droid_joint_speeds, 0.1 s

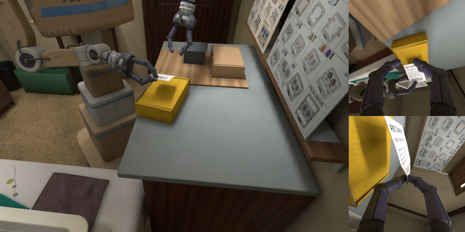R joints 22 3 -59 92 25 -29 3, 506 55 149, 85 49 -19, 7 25 97, 0, tips 0 -6 145, 0 5 146. L joints 103 50 -103 110 -59 10 -8, 414 223 170, 14 -39 -91, 94 34 0, 26, tips 0 21 146, 0 -21 146. Torso joints 518. Base. Camera 1064 -258 535, -60 44 -67, 58 81 1

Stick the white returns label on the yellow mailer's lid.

[-0.09, -0.06, 0.01, -0.27, 0.01, 0.19, 0.11, 1.00, 0.000, 0.000, 0.000, 0.000, 0.000, 0.000, -0.32, -0.65, 0.05, -0.28, 0.14, -0.66, 0.92, 0.79, 0.000, 0.000, 0.000, 0.000, 0.000, 0.000, 0.000, 0.000, 0.000, 0.00]
